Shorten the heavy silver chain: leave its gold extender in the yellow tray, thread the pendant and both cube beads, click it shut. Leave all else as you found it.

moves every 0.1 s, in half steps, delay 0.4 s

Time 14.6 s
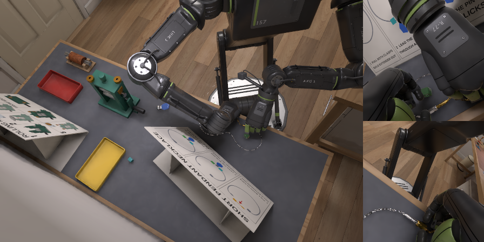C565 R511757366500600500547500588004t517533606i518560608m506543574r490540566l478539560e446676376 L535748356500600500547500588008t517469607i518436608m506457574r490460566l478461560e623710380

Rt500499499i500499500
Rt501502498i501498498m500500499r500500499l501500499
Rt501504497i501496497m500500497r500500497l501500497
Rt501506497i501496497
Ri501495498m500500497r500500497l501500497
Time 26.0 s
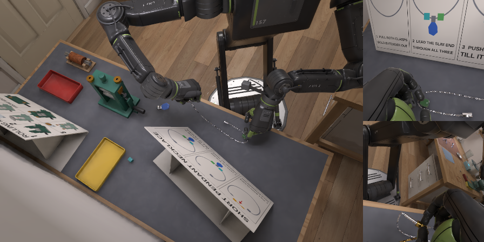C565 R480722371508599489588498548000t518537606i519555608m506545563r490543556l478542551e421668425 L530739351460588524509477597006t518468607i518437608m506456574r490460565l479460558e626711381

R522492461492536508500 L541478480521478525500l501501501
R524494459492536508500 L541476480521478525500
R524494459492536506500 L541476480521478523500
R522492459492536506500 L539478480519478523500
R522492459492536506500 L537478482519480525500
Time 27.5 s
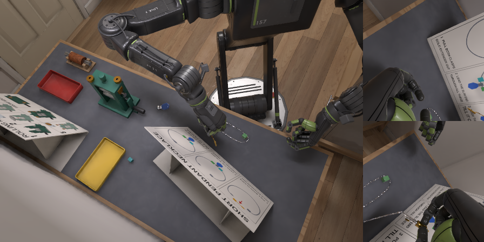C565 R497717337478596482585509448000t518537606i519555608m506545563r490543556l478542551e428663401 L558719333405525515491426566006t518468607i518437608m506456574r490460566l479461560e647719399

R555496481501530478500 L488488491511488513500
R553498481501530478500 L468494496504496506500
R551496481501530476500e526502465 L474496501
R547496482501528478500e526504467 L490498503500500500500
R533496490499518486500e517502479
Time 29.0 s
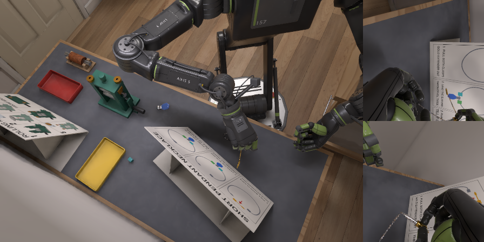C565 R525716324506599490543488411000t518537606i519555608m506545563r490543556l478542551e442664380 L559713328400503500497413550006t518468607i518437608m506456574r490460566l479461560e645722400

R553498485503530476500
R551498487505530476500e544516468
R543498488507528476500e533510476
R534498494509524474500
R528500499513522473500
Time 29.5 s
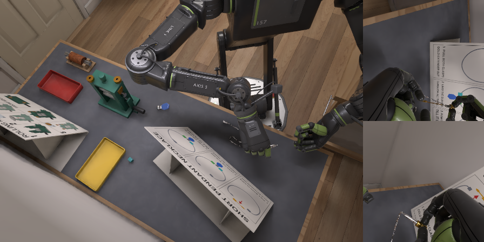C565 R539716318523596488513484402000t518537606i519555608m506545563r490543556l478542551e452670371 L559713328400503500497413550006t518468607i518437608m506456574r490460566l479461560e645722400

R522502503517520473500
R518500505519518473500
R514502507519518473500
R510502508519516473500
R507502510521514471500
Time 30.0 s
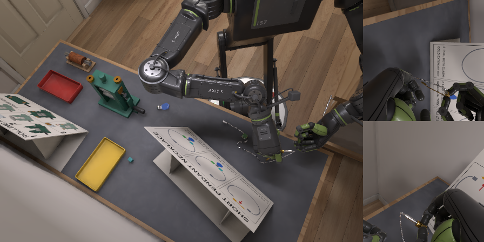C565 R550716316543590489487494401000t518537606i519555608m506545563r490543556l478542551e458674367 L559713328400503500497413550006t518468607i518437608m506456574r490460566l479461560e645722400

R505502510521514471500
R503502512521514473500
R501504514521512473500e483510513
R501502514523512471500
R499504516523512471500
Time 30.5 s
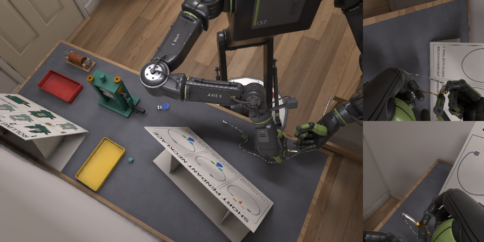C565 R554717318564577497474518405000t518537606i519555608m506545563r490543556l478542551e457679369 L559713328400503500497413550006t518468607i518437608m506456574r490460566l479461560e645722400

R499504516523510471500
R499504516521510471500
R499504516521510471500t503520487i504480485
R499504518523510473500
R501504516523510473500
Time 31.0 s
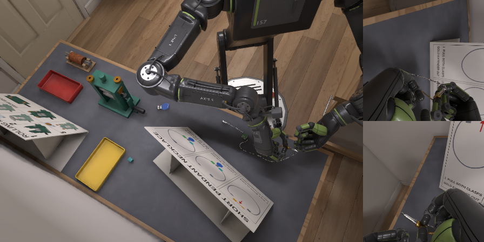C565 R555718321582558503471544415000t518537606i519555608m506545563r490543556l478542551e452683373 L559713328400503500497413550006t518468607i518437608m506456574r490460566l479461560e645722400

R501504516523510471500
R501504518523510471500
R499504520521512471500
R501504520521512471500
R501504516519508475500
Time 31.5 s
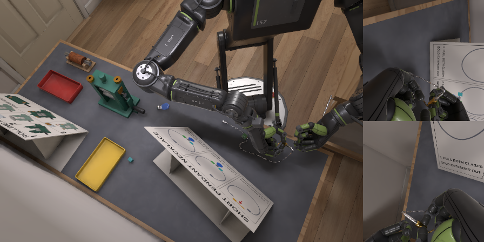C565 R555718325594534504479568429000t518537606i519555608m506545563r490543556l478542551e448689378 L559713328400503500497413550006t518468607i518437608m506456574r490460566l479461560e645722400

R501504514517506481500e494506510
R502502510513506487500
R504500508506504490500
R502498506504502494500
hold
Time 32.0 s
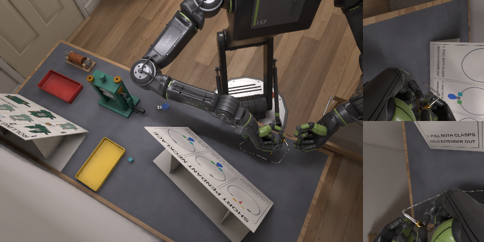C565 R555719329600509499492584446000t518537606i519555608m506545563r490543556l478542551e445693383 L559713328400503500497413550006t518468607i518437608m506456574r490460566l479461560e645722400

hold
hold
hold
hold
hold
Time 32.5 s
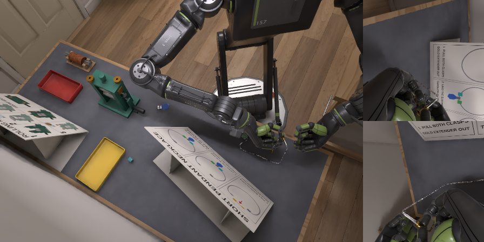C565 R555719330600503497496587451000t518537606i519555608m506545563r490543556l478542551e444693384 L559713328400503500497413550006t518468607i518437608m506456574r490460566l479461560e645722400

L500498500500498500500
L494504496504492504500
L484508493508488508500
L480508491510486508500
L478506493508488506500
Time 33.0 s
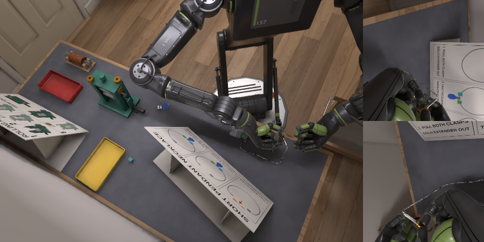C565 R555719330600503497496587451000t518537606i519555608m506545563r490543556l478542551e444693384 L559713328400503500497413550006t518468607i518437608m506456574r490460566l479461560e645722400

L476502495504492504500
L476500497
L484498501
hold
hold
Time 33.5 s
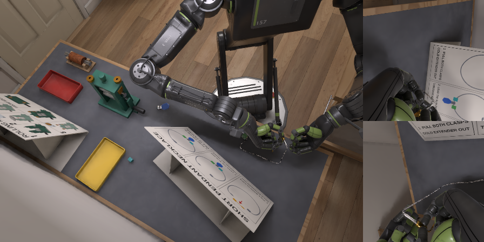C565 R555719330600503497496587451000t518537606i519555608m506545563r490543556l478542551e444693384 L555715325401498490498410544006t518468607i518437608m506456574r490460566l479461560e640725400

hold
hold
hold
L504498502
hold
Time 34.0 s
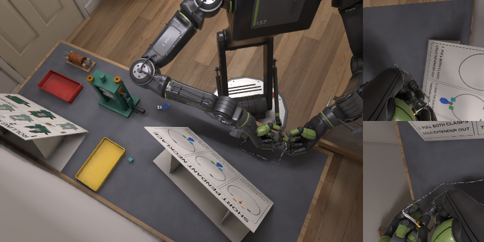C565 R555719330600503497496587451000t518537606i519555608m506545563r490543556l478542551e444693384 L552715325401497489498410544006t518468607i518437608m506456574r490460566l479461560e639725400

L502498502
hold
hold
hold
hold
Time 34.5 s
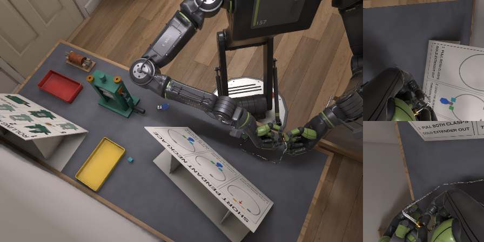C565 R555719330600503497496587451000t518537606i519555608m506545563r490543556l478542551e444693384 L552715325401497489498410544006t518468607i518437608m506456574r490460566l479461560e639725400

hold
hold
hold
hold
hold
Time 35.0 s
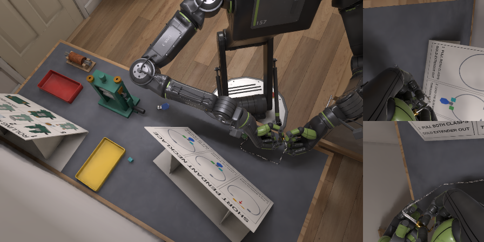C565 R555719330600503497496587451000t518537606i519555608m506545563r490543556l478542551e444693384 L552715325401497489498410544006t518468607i518437608m506456574r490460566l479461560e639725400

hold
hold
hold
hold
hold
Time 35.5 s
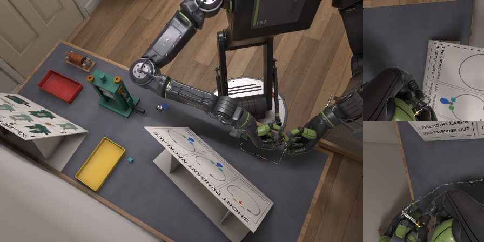C565 R555719330600503497496587451000t518537606i519555608m506545563r490543556l478542551e444693384 L552715325401497489498410544006t518468607i518437608m506456574r490460566l479461560e639725400

hold
hold
hold
hold
hold
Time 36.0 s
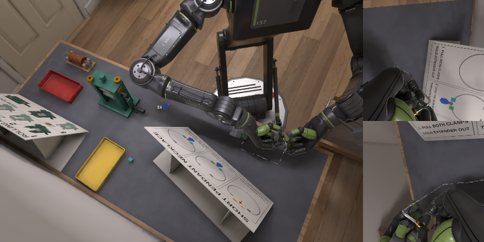C565 R555719330600503497496587451000t518537606i519555608m506545563r490543556l478542551e444693384 L552715325401497489498410544006t518468607i518437608m506456574r490460566l479461560e639725400

hold
hold
hold
hold
hold
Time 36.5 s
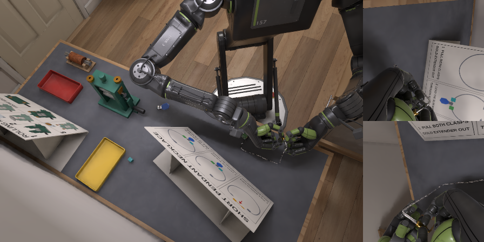C565 R555719330600503497496587451000t518537606i519555608m506545563r490543556l478542551e444693384 L552715325401497489498410544006t518468607i518437608m506456574r490460566l479461560e639725400

hold
hold
hold
hold
hold
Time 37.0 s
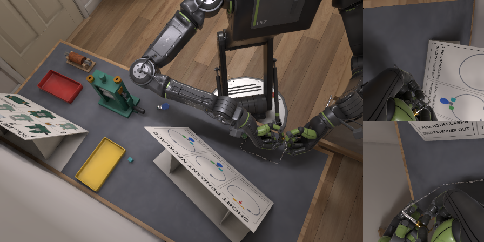C565 R555719330600503497496587451000t518537606i519555608m506545563r490543556l478542551e444693384 L552715325401497489498410544006t518468607i518437608m506456574r490460566l479461560e639725400

hold
hold
hold
hold
hold
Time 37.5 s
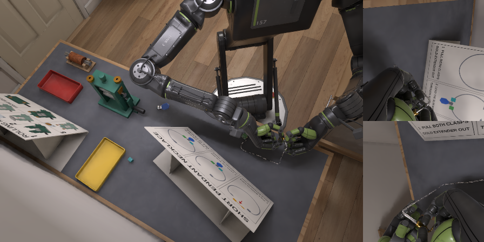C565 R555719330600503497496587451000t518537606i519555608m506545563r490543556l478542551e444693384 L552715325401497489498410544006t518468607i518437608m506456574r490460566l479461560e639725400

hold
hold
hold
hold
hold
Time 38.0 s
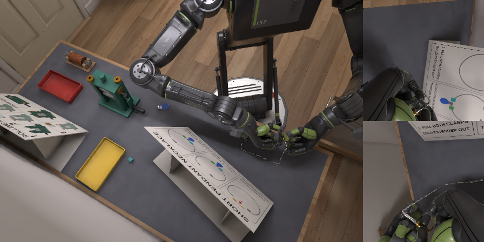C565 R555719330600503497496587451000t518537606i519555608m506545563r490543556l478542551e444693384 L552715325401497489498410544006t518468607i518437608m506456574r490460566l479461560e639725400

hold
hold
hold
hold
hold
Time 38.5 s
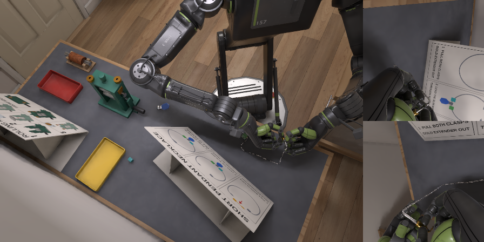C565 R555719330600503497496587451000t518537606i519555608m506545563r490543556l478542551e444693384 L552715325401497489498410544006t518468607i518437608m506456574r490460566l479461560e639725400

hold
L500498502
L498498502
hold
hold
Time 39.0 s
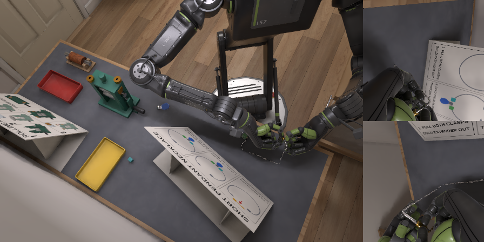C565 R555719330600503497496587451000t518537606i519555608m506545563r490543556l478542551e444693384 L552715325401497489498410544006t518468607i518437608m506456574r490460566l479461560e639725400

hold
Lt500497500i500504500
Lt500495500i500505500
Li500506500
Li501506500
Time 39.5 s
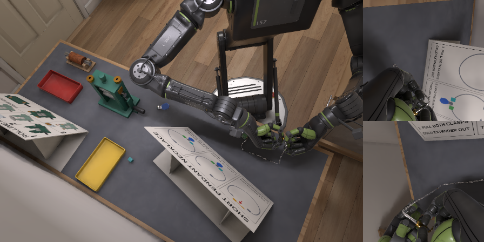C565 R555719330600503497496587451000t518537606i519555608m506545563r490543556l478542551e444693384 L552715325401497489498410544006t518468607i518437608m506456574r490460566l479461560e639725399

Li501506500
Li501506499
Lt500500499i500503498
Lt501491494i502510493m500500498r500500498l500499498
Lt502482489i503517488m500500497r500500497l500500497
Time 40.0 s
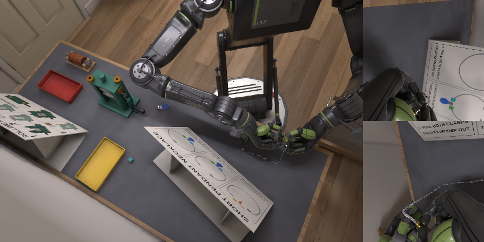C565 R555719330600503497496587451000t518537606i519555608m506545563r490543556l478542551e444693384 L552715325401497489498410544000t518463607i519445609m506456574r490460566l479461560e639725399

Lt503479487i505519486m500500497l501500497
Lt503483490i504516488m500500497r500500497l501500498
Rt502520487i505479484 Lt503482489i504517487m500500497r500500497l501499498
Lt503481488i505518486m500500497l500500498
Lm500500497r500500497l500500498
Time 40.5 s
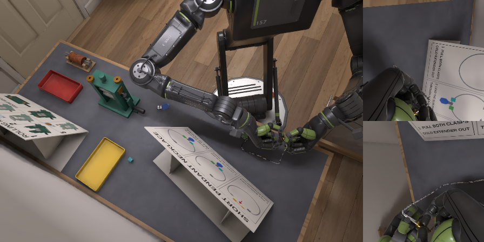C565 R555719330600503497496587450000t518537606i519555608m506545563r490543556l478542551e444693384 L552715325401497489498410544000t518462605i519449608m507456572r490460564l479461557e639725399

Lt503480487i505519485m500500497l500500498
hold
L502496500m500500497r500499498l500499498
L502494496
L502492492500500500500
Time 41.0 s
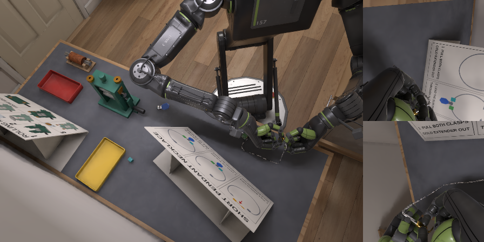C565 R555719330600503497496587451000t518537606i519554608m506544563r490543556l478542551e444693384 L552715325401497489498410544000t518461606i519449608m507456567r490460560l479460554e639725399

L502492490m500499498r500499499l500499499
L503492488
L503490488
L502492490r499499499
hold
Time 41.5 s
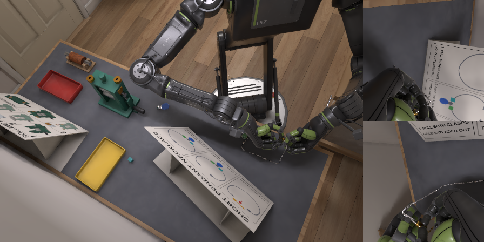C565 R555719329600503496496587450000t519537606i519554608m506544563r490543556l478542551e444693384 L552715324401498489497410544000t517461606i519449608m507456564r490459557l478459552e638724398

hold
hold
L502494496
L504490490
L505488486
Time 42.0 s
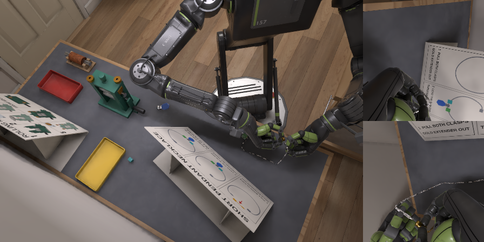C565 R555719330600503497496587451000t519537606i519554608m506544563r490543556l478542551e444693384 L552713321401497489497410544000t517461606i519449608m507455563r490458556l478458551e638723397

L503490488
L502494494
hold
R502498504
hold
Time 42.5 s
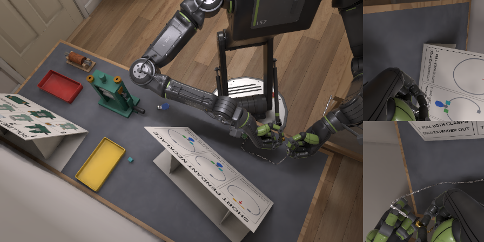C565 R555719330600503497496587451000t519537606i519554608m506544563r490543556l478542551e444693384 L552712319401497489497410544000t517461606i519449608m507455563r490458556l478458551e637722395

hold
hold
hold
hold
hold
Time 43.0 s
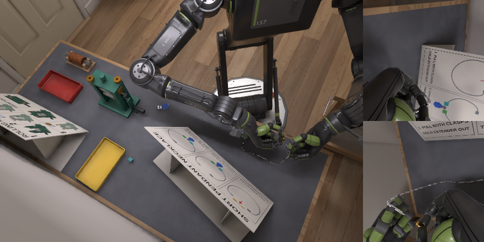C565 R555719330600503497496587450000t519537606i519554608m506544563r490543556l478542551e444693384 L553712318401498489497410544000t517461606i519449608m507455563r490458556l478458551e637722395

hold
hold
hold
hold
hold
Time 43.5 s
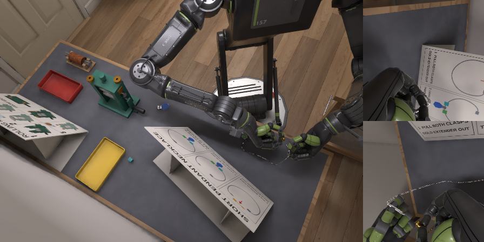C565 R555719330600503497496587451000t519537606i519554608m506544563r490543556l478542551e444693384 L553712318401498489497410544000t517461606i519449608m507455563r490458556l478458551e637722395

hold
hold
hold
hold
hold
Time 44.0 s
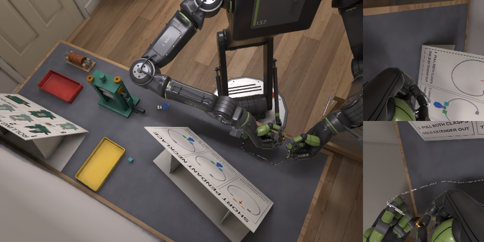C565 R555719330600503497496587451000t519537606i519554608m506544563r490543556l478542551e444693384 L553712318401498489497410544000t517461606i519449608m507455563r490458556l478458551e637722395

hold
hold
hold
hold
hold
